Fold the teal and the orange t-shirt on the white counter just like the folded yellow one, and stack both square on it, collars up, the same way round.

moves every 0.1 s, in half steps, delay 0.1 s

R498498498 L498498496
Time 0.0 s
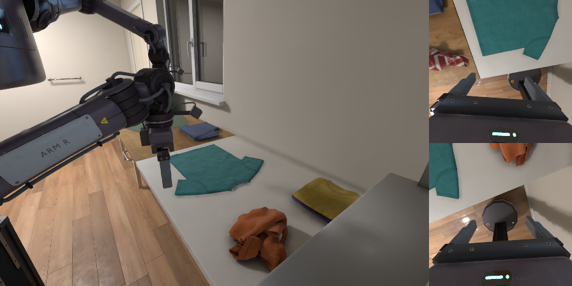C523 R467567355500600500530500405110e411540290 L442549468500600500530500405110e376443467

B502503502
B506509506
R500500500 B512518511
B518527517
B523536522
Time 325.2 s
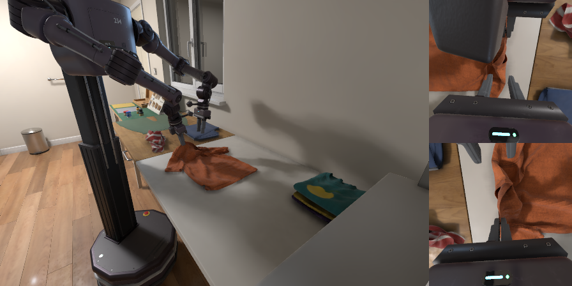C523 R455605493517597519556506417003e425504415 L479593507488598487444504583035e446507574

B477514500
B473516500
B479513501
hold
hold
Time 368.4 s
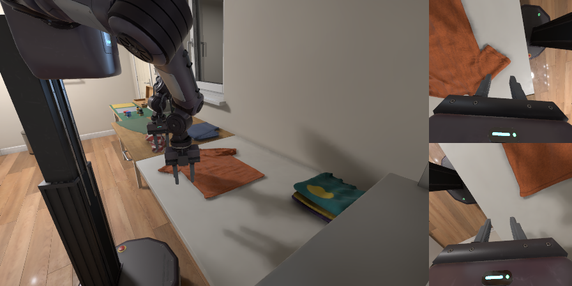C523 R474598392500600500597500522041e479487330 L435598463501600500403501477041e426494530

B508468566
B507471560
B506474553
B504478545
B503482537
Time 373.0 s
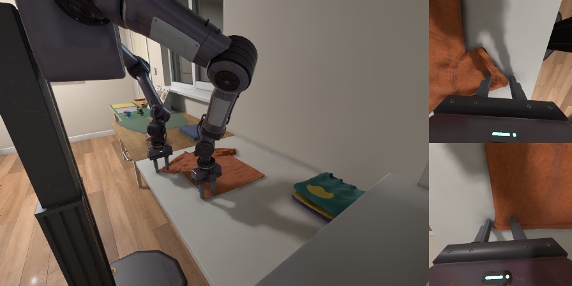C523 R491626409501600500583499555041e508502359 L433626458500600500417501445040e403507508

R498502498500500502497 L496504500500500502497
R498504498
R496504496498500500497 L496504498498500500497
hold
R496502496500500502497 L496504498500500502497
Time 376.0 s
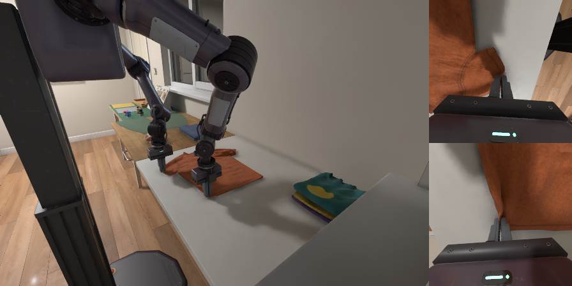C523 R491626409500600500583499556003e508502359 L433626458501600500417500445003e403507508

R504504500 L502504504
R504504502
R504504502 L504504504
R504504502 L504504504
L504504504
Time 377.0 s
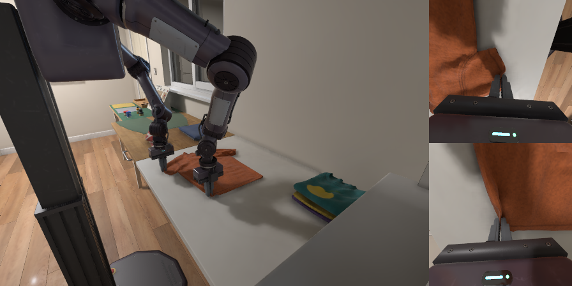C523 R493626410500600500583500555003e508502359 L435626459500600500417500445004e403507508

R504504500 L504504504
R504504502 L504504504
R504504502
L504504504
R502504502
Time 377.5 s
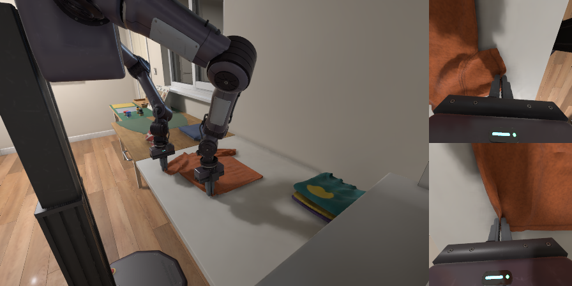C523 R494626410500600500583500555003e508502360 L436626460500600500417500445004e404507508

R504504502 L504506502
R504504502 L504506502
L502504504
R502504500
hold
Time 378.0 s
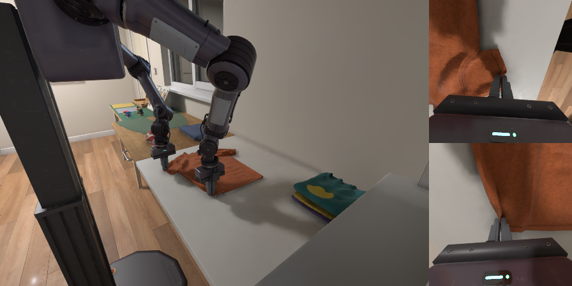C523 R494626411500600500583500555003e508502360 L436626460500600500417500445004e404506508

hold
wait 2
R502496500498500500497 L502486502500500502506
R502490500 L504468502
R500488500500502502500 L506458503
R500484498498502502506 L507456505
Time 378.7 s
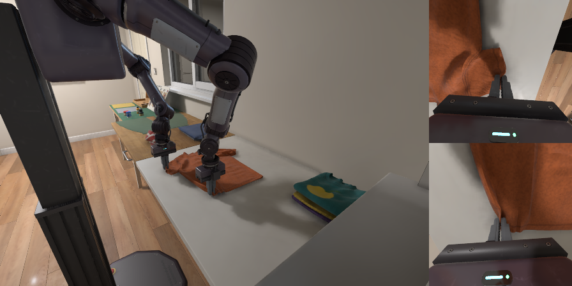C523 R495625411500600499583500556003e508502360 L437623460500600500417499445004e404505509

R500484498498500502500 L510456505500500502500
R500484502498500504500 L513458507
R502486502498500504500 L517460509498500502500
R502486502496500504500 L519462512498500502500
R502486500496500504500 L523464514498500504500e517478507
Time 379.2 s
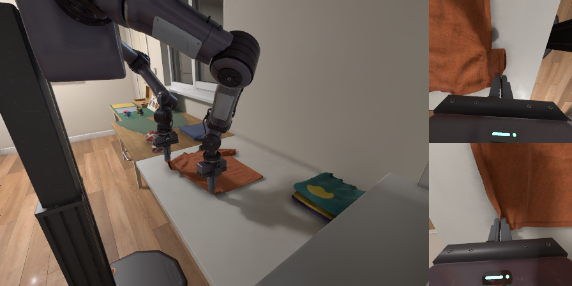C523 R495621411497600498584504555003e509500360 L441611463498600499417498445004e403500513

R504488502496500504500 L523468514e518478504
R504488502497500506500 L526470516498500504500
R502488502495500507500 L527472516
R502490502495500507500 L532474517498500502500
R504492502495500507500 L532478519498500504500
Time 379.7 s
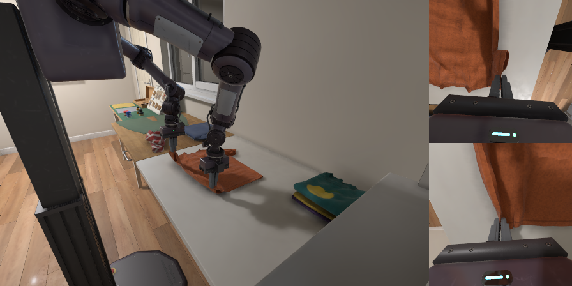C523 R496618412492599494583510555003e510498362 L448602467495600498417495445004e406494514

R506492501495500509500 L534480521496500504500
R506492501497500508500 L534484521496500504500
R504494502495500507500 L534488521
R504496502495500507500 L534492521498500504500
R504496502495500509500 L534496521
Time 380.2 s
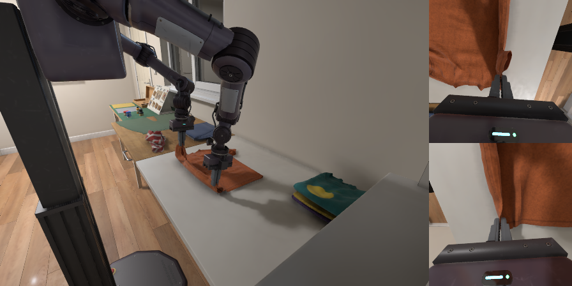C523 R498616413484598489582519554003e510498365 L458598473492600495417491445004e411492514

R504496504495500509500 L536498521498500504500
R504498504495500507500 L536502521498500504500
R506500501495500507500 L534506521496500502500
R504502500495500507500 L532510519498500502500
R502502502497500506500 L530514519498500502500
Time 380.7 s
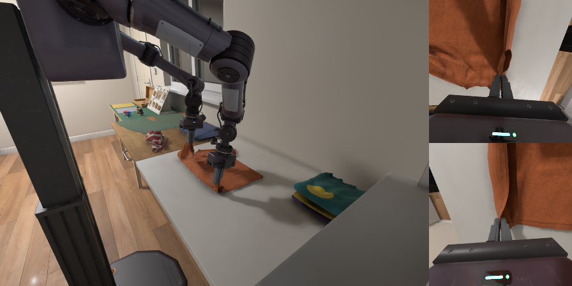C523 R500616414477596484580528553003e508499371 L468598479488599492418486445003e418492510

R504504502497498506500 L530518517498500502500
R504504500495500507500 L528520518498500502500
R502506500495500507500 L526522518498500504500
R502506502497500506500 L524526516
R502508500496500504500 L521530512498500502500
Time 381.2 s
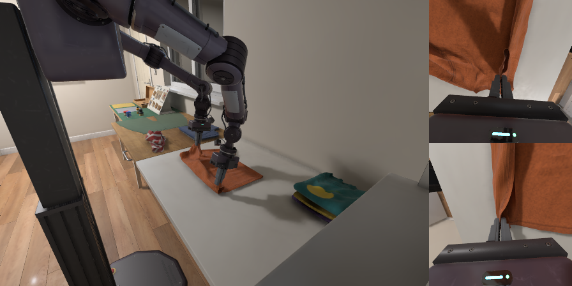C523 R501617415471594480578535551003e505501377 L477604485485598490418482445003e426494503

R502508500496500504500 L519532510
R500508500 L517534511500500502500
R500508500498500502500 L513536509
R500512496498500502500 L510536505500500500500
R498512498498500502500 L505538506500500500500e538536410
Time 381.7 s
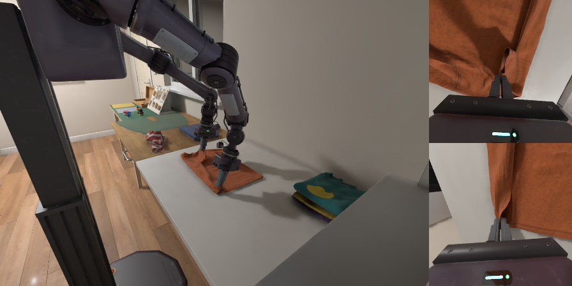C523 R503620416467592478577539551003e501504383 L482613488482598489419479446003e435500490

R498510498 L500538504e533540395
R498508496 L504532502e517532420
R498504496 L504514500
R496500498 L492502499
R496498498500500500500
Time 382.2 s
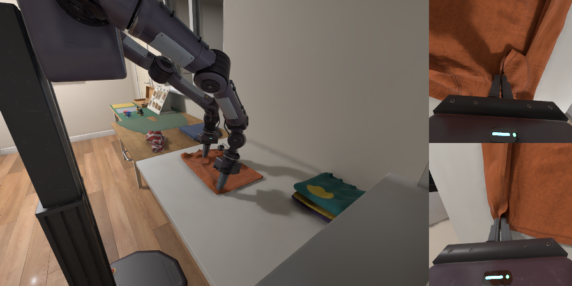C523 R503623415466591477576541550003e496507387 L485623489482598489418479446003e441508471

hold
hold
hold
hold
R495496494
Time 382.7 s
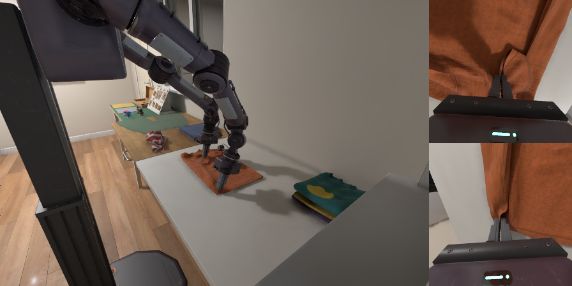C523 R503624416466591477576541550003e496507388 L484623489482598489419479446003e441508471

R496494496
hold
R496496496
hold
hold
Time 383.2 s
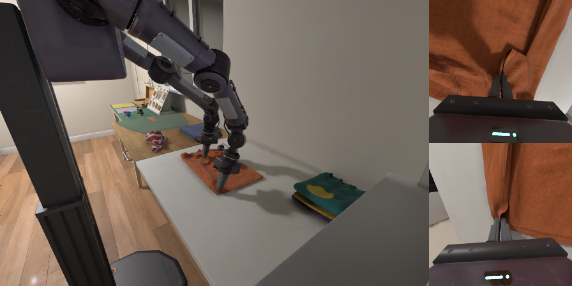C523 R503623415466591477576541550003e497506387 L484623489482598489419479446003e441508471

R500498498504500496500 L490498499502500498500e498492518
R502496500507500491500 L492494499503500494500
R506496499507500489500 L494490499503500494500
R504496502507500489500 L498490498503500494500
R506496501509500489500 L498492498503500494500
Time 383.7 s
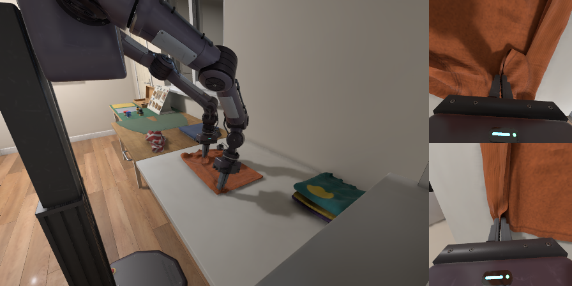C523 R504623416471594481578535552003e501505382 L484623489485599491418483445003e439505480

R506496501509500487500 L498492500503500492500
R506498501509500487500 L496494498503500492500
R504498504507500489500 L496494498503500494500
R502496502503500494500 L498494498504500496500
hold
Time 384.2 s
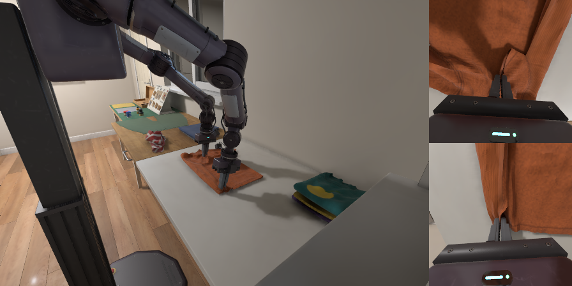C523 R506623417482598488581522554003e505502374 L485622489492600494417490445003e435501490

hold
hold
hold
L496498498
R498500500 L494498499
hold
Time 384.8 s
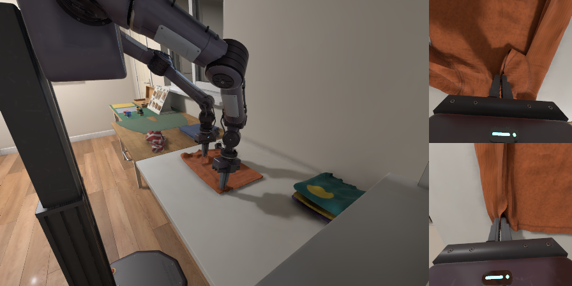C523 R506623417482598488581521554003e506502373 L485622489493600495417491445003e434501490

hold
hold
R498498498500500500517 L498496498500500500517
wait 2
L496498498
hold
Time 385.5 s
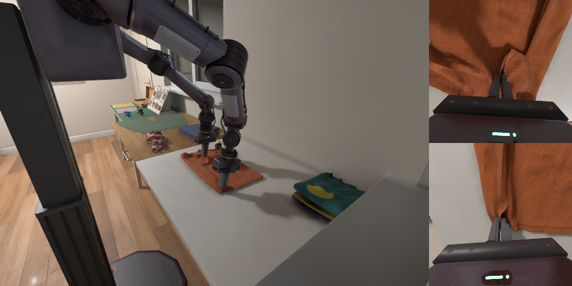C523 R506623417482598488581521554003e505502374 L484621489493600495417491445010e434501491

hold
hold
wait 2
R500498500503500494500 L500500502504500496500
R502498502509500489500 L507500505507500491500
R504498502511500487500 L511498507507500487500
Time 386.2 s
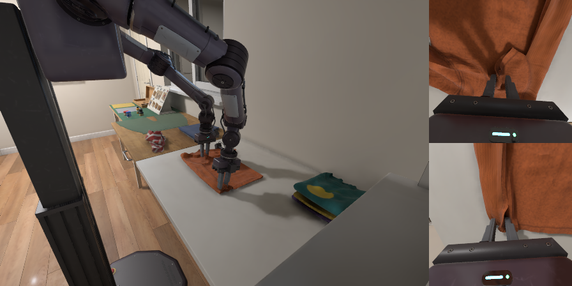C523 R506623417484598489582519554020e506502373 L485622490494600496417493445020e434501491

R506498503511500485500 L513498509507500487500
R509498507509500487500 L515498513509500489500
R513498509507500489500 L518498517509500489500
R519498512507500491500 L520498516507500489500
R524498516505500491500 L520498516507500489500
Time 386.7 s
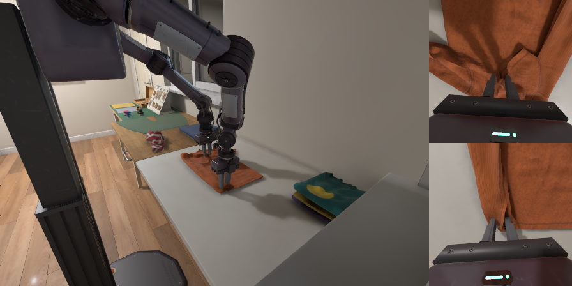C523 R509623419496600498583505555020e508501367 L489622493504600504417506445020e432500494

R528498518505500491500 L517496513505500490500
R526498518505500491500 L513494511503500492500
R519494514503500494500 L511490509504500496500
R513488511504500496500 L509484507504500498500
R511482507e505486508 L509476505502500498500
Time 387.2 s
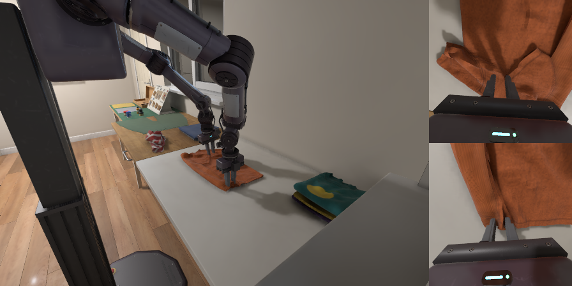C523 R516622424503600502583496555020e508501368 L494621496512599508418514445020e431500495

R510476505502500498500 L507472505502500498500
R509470505 L504472504502500498500
R508468503502500498500 L502474502502500498500
R506470503 L502474502
R508472503500500498500 L498476502
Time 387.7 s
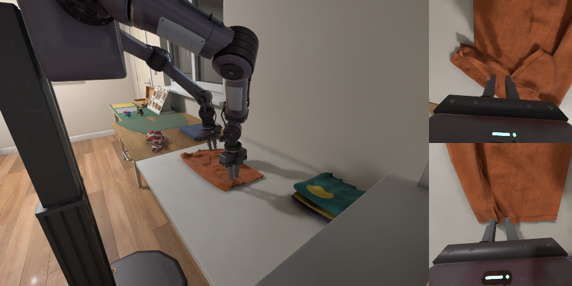C523 R519616426505600504583494555020e510496367 L497615498514599510418517445020e430496498

R509474505 L500476500498500500500
R509474505 L500476500498500502500
R506474503 L498476500498500502500
R506474501 L498476500
R506474501 L498476500
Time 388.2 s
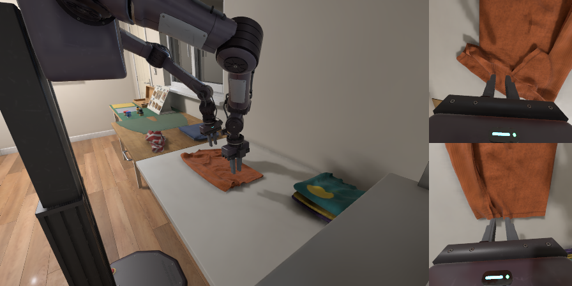C523 R522609427506600504583493555020e512492366 L497608498513599509418516445020e430492501

R506474503 L498476498498500502500
R506474503 L498474498
R506474503 L498474498
R504482502 L498484500500500502500
R500492500 L498494498
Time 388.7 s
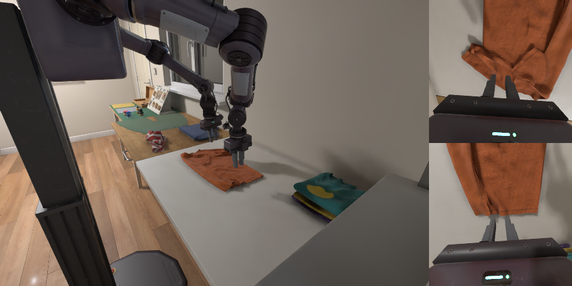C523 R524602428506600504583493555020e513489365 L497602499512599508418515445020e429489504

hold
hold
R485514493498500502540
R475530490497500506540
R473536490497500506540
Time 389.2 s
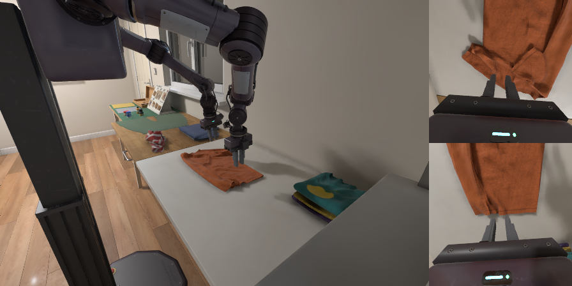C523 R523603428505600503583494555020e513489365 L497601498511599508418514445020e429488503

R477536492497500506540
R481536490495500507536
R483536491495500507500e485520531
R490538495
R494538497
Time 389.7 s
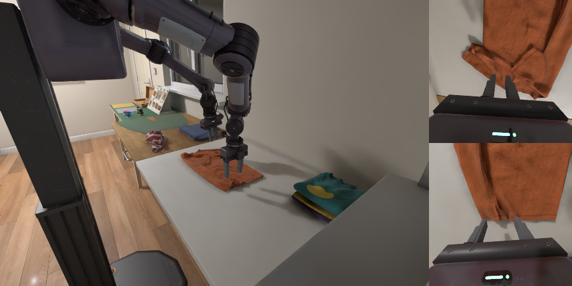C523 R518613426498600499583502555060e510495370 L497601498511599508418514445020e429488503

R496540496500500500500
R496536496
R496522498
R498506498
hold
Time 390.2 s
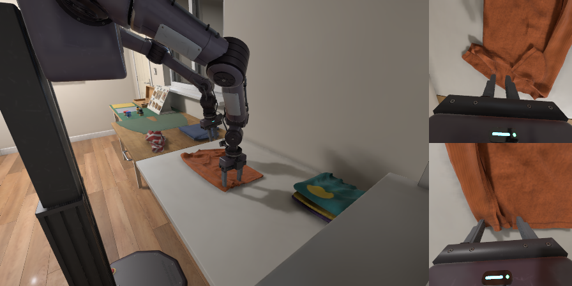C523 R517623425498600499583503555070e506501374 L497601498511599508418514445020e429488503

hold
hold
hold
R500498498
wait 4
R498500498
R498504498
R498506498
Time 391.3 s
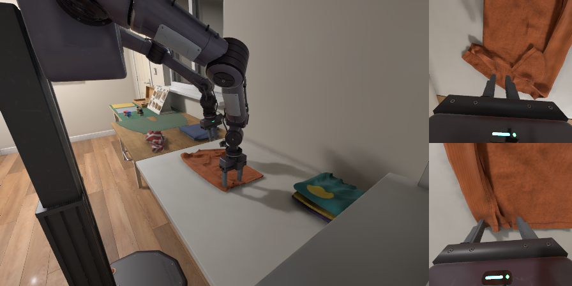C523 R517623425498600499583502555070e506501374 L497601498511599508418514445020e429488503

R498506498
R498506498
R498506498
R496504498
R498504498
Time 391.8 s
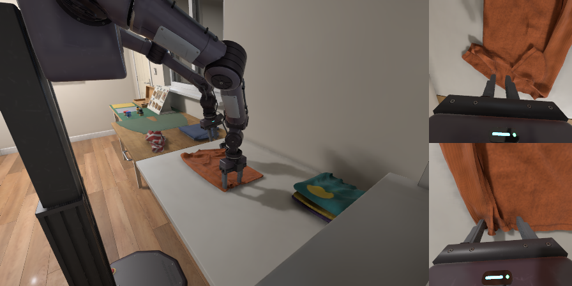C523 R517625425498600499583502555070e505503375 L497601498511599508418514445020e429488503

R498504498
hold
hold
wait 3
R496504496500500502533
R493502495
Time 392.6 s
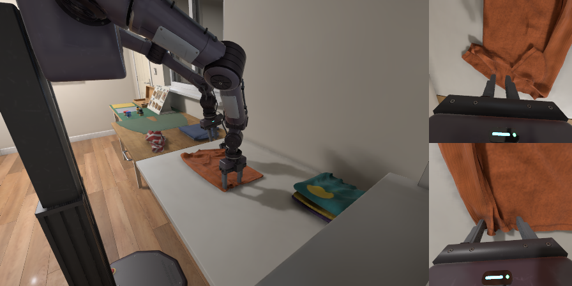C523 R517626425499600499583502555070e505503375 L497601498511599508418514445020e429489503

R489502491
R489504491
R489502491
R489504491
R491504491498500502500
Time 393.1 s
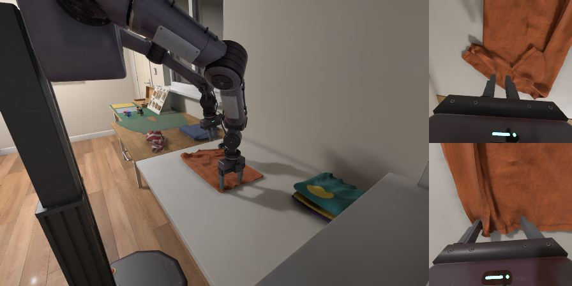C523 R516626425499600500583501555094e505503373 L497601498511599508418514445020e429489503

R491504491
R491504491
hold
hold
hold
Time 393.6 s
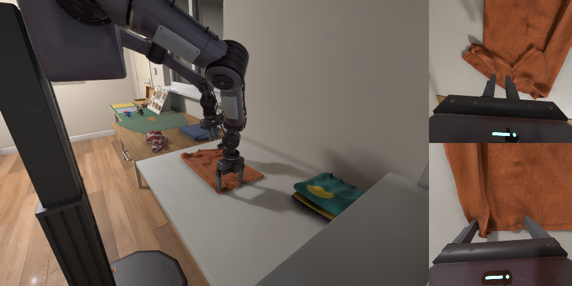C523 R515626424499600500583501555103e506503372 L497601499511599508418514445020e429489503

hold
hold
R495480494498500502500 L504488502500500500518
R495458494 L508480503498500500500
R500446498500500500500 L510476505498500502500
R502446498 L510478505
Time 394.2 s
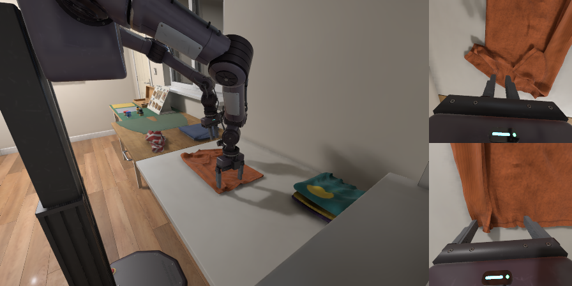C523 R515620423498600499583502555103e508500370 L499599499511599507418513445024e429488504

R504448500 L510478505498500502500
R506452503500500498500 L511478507
R511452507 L511478507
R513454507502500498500 L511480507500500502500
R517454509 L513480507
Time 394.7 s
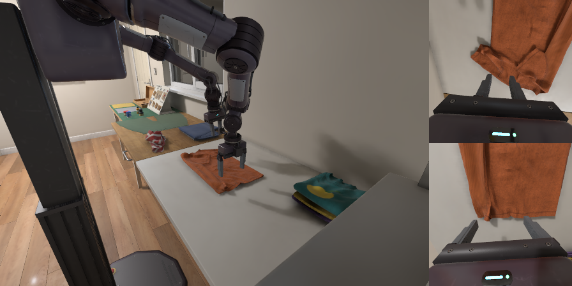C523 R517606425500600500583500555103e512493365 L502593501509599506417511445038e432485502

R521454510e509470507 L513480507
R527454512500500498500 L513480507
R527456516 L515482507
R530458517502500498500 L515482507
R534458519 L513482509
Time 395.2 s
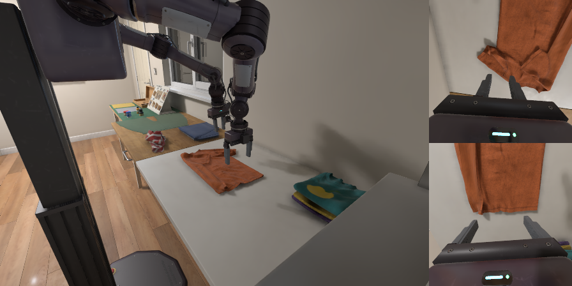C523 R524594428501600501583498555103e514486365 L507589503509599506417511445038e435483500

R540460519502500498500 L515482509
R538464519 L513484507
R521476510 L506490503
R504490504500500498500 L500494500
hold
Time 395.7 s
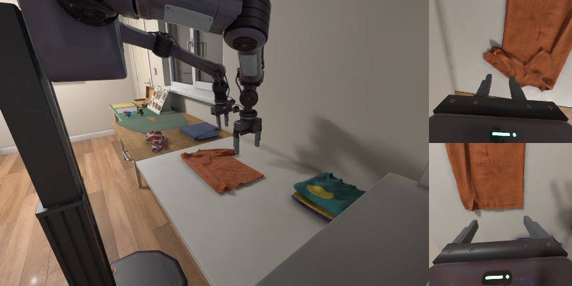C523 R533586432503600502583497555103e515481368 L511585505509599506417511445038e438482497

hold
hold
R498500498
R498502498 L496500500
hold
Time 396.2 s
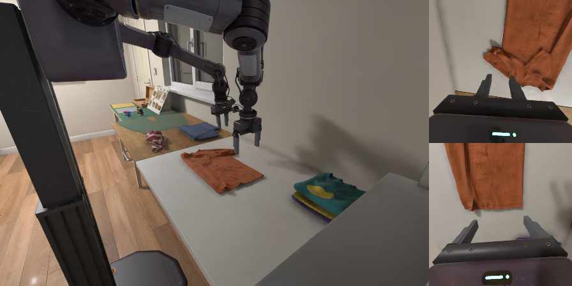C523 R533586433503600502583496555103e515481368 L511585506509599506417511445038e438482497

hold
hold
B503500500
B510500502
B520500503
L500504502 B528499505
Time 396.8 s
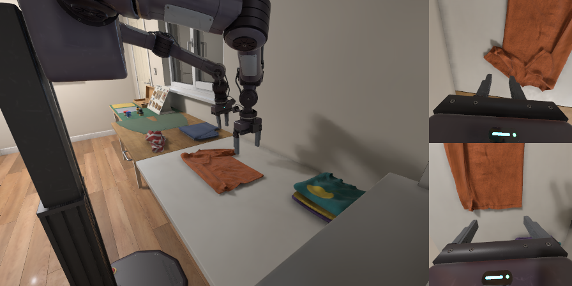C523 R534586433504600502583496556103e517481369 L512585507509599506417511445038e439482498

L502504504498500500500 B533499505
B532499506
B528500505
B519500503
B508500501
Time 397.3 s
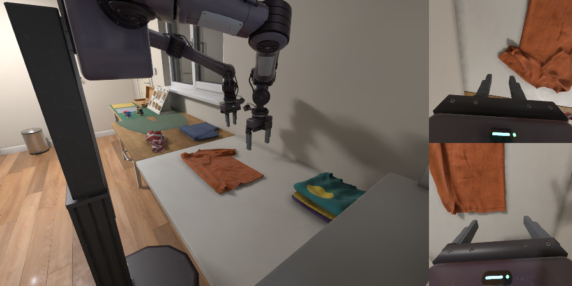C523 R548587446503600502582497557103e531481380 L525586518508600505418510443038e451482508

hold
hold
hold
hold
hold
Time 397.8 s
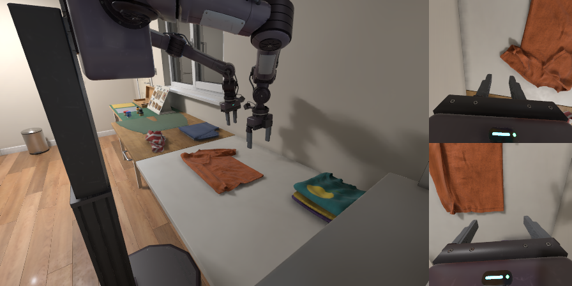C523 R548586445504600502582496557103e533481380 L524585518509599506419511443038e452482509

hold
hold
hold
hold
hold
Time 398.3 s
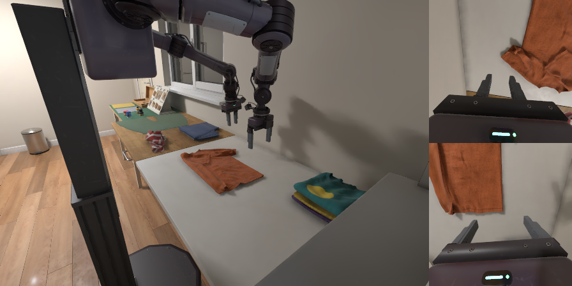C523 R549587446503600502582496557103e533481381 L525585519509599506419510443038e452482509

R498506500e497510510 L498506498e509512489
R498520500e497524508 L498520498e509526489
R500536498e497538508 L498534500e507540489
R498546498e497546508 L496546500e509550487
R496550498e495550510 L496552498e509554487
